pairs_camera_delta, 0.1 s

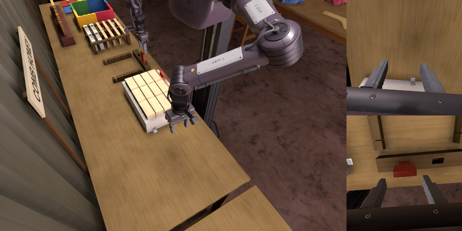R -203 -447 1338, 0 62 78, -49 -68 54, 64. L 26 52 869, -1 63 78, -87 38 -31, 57. Base. Camera 908, 1 -62 -78

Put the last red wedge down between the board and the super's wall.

R: position x=+0 y=+0 z=+0 | L: position x=+0 y=+0 z=+0 rotation rx=+0.0 ry=-0.1 rz=+0.0 | base forward=+0 left=+0 turn_left=+0.0
